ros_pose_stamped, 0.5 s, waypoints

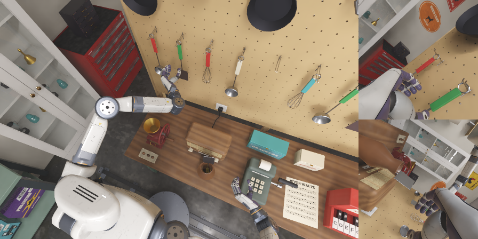R 410 -424 351, 96 24 -15, -24 97 0, 44, tips 15 17 124, 21 76 125, 4 76 125, -13 76 122, -28 79 109. L 774 106 616, 100 0 0, 0 -100 0, 43, tips 15 -18 124, 21 -76 125, 4 -76 125, -12 -77 122, -27 -79 109. Camera 196 -269 1392, 36 26 -90, 41 -91 -10
right_pose: {position: {x: 0.4101, y: -0.4240, z: 0.3508}, orientation: {x: -0.094, y: 0.752, z: 0.080, w: 0.647}}
right_gripper: {position: 0.0438}
right_thumb: {thumb_x: 0.0148, thumb_y: 0.0174, thumb_z: 0.1245}
right_index: {index_x: 0.0213, index_y: 0.0765, index_z: 0.1250}
right_middle: {middle_x: 0.0040, middle_y: 0.0760, middle_z: 0.1254}
right_ring: {ring_x: -0.0125, ring_y: 0.0763, ring_z: 0.1220}
right_little: {little_x: -0.0277, little_y: 0.0787, little_z: 0.1087}
left_pose: {position: {x: 0.7738, y: 0.1065, z: 0.6160}, orientation: {x: -0.707, y: 0.003, z: -0.707, w: 0.000}}
left_gripper: {position: 0.0433}
left_thumb: {thumb_x: 0.0154, thumb_y: -0.0177, thumb_z: 0.1240}
left_index: {index_x: 0.0210, index_y: -0.0759, index_z: 0.1253}
left_middle: {middle_x: 0.0040, middle_y: -0.0760, middle_z: 0.1250}
left_ring: {ring_x: -0.0124, ring_y: -0.0768, ring_z: 0.1217}
left_little: {little_x: -0.0275, little_y: -0.0788, little_z: 0.1091}

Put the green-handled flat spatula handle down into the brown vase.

right_pose: {position: {x: 0.4096, y: -0.4239, z: 0.3509}, orientation: {x: -0.094, y: 0.752, z: 0.080, w: 0.647}}
right_gripper: {position: 0.0439}
right_thumb: {thumb_x: 0.0150, thumb_y: 0.0172, thumb_z: 0.1245}
left_pose: {position: {x: 0.8005, y: 0.1071, z: 0.6167}, orientation: {x: -0.707, y: 0.003, z: -0.707, w: 0.000}}
left_gripper: {position: 0.0322}
left_thumb: {thumb_x: 0.0155, thumb_y: -0.0241, thumb_z: 0.1241}
left_index: {index_x: 0.0210, index_y: -0.0709, index_z: 0.1253}
left_middle: {middle_x: 0.0040, middle_y: -0.0710, middle_z: 0.1250}
left_ring: {ring_x: -0.0124, ring_y: -0.0705, ring_z: 0.1217}
left_little: {little_x: -0.0275, little_y: -0.0729, little_z: 0.1091}
